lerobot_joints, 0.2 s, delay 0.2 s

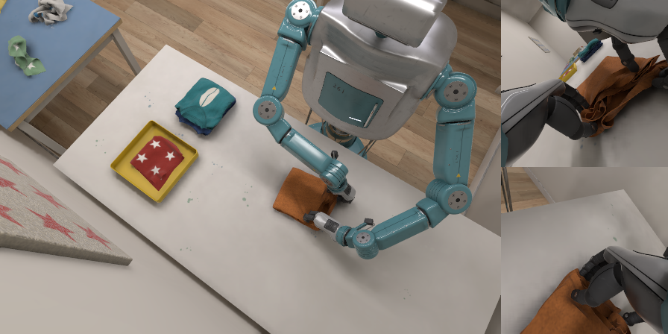R joints 73 -5 -95 77 73 -64 -17, 363 126 21, 6 -29 -96, -18 94 -29, 30, tips 15 24 124, 21 69 125, 4 70 125. L joints 54 36 -62 73 111 -58 -78, 494 121 22, 1 -29 -96, -2 96 -29, 31, tips 15 -25 124, 21 -71 125, 4 -70 125. Torso joints 309. Base. Camera 775 96 1196, -26 -23 -94, -56 82 -5
{"right_j1.pos": 73.1, "right_j2.pos": -5.2, "right_j3.pos": -94.8, "right_j4.pos": 77.4, "right_j5.pos": 72.8, "right_j6.pos": -63.5, "right_j7.pos": -17.4, "right_grip.pos": 31, "right_thumb_x.pos": 15.2, "right_thumb_y.pos": 24.4, "right_thumb_z.pos": 124.2, "right_index_x.pos": 20.8, "right_index_y.pos": 69.4, "right_index_z.pos": 125.2, "right_middle_x.pos": 3.9, "right_middle_y.pos": 69.6, "right_middle_z.pos": 125.0, "left_j1.pos": 54.0, "left_j2.pos": 36.2, "left_j3.pos": -62.0, "left_j4.pos": 73.5, "left_j5.pos": 111.1, "left_j6.pos": -58.1, "left_j7.pos": -78.1, "left_grip.pos": 32, "left_thumb_x.pos": 15.3, "left_thumb_y.pos": -24.8, "left_thumb_z.pos": 124.1, "left_index_x.pos": 20.7, "left_index_y.pos": -70.7, "left_index_z.pos": 125.4, "left_middle_x.pos": 4.1, "left_middle_y.pos": -70.2, "left_middle_z.pos": 125.5, "t1.pos": 308.7, "forward.pos": 0.0, "left.pos": 0.0, "turn_left.pos": 0.0}

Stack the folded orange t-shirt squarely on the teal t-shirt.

{"right_j1.pos": 72.6, "right_j2.pos": -7.7, "right_j3.pos": -94.1, "right_j4.pos": 74.9, "right_j5.pos": 70.8, "right_j6.pos": -69.1, "right_j7.pos": -16.9, "right_grip.pos": 0, "right_thumb_x.pos": 17.4, "right_thumb_y.pos": 49.8, "right_thumb_z.pos": 116.8, "right_index_x.pos": 20.8, "right_index_y.pos": 53.9, "right_index_z.pos": 120.9, "right_middle_x.pos": 3.9, "right_middle_y.pos": 60.8, "right_middle_z.pos": 122.8, "left_j1.pos": 51.0, "left_j2.pos": 34.7, "left_j3.pos": -58.7, "left_j4.pos": 70.1, "left_j5.pos": 115.7, "left_j6.pos": -59.1, "left_j7.pos": -84.4, "left_grip.pos": 0, "left_thumb_x.pos": 17.6, "left_thumb_y.pos": -50.0, "left_thumb_z.pos": 116.6, "left_index_x.pos": 20.7, "left_index_y.pos": -54.1, "left_index_z.pos": 121.1, "left_middle_x.pos": 4.1, "left_middle_y.pos": -61.4, "left_middle_z.pos": 122.3, "t1.pos": 309.3, "forward.pos": 0.0, "left.pos": -0.1, "turn_left.pos": 0.0}
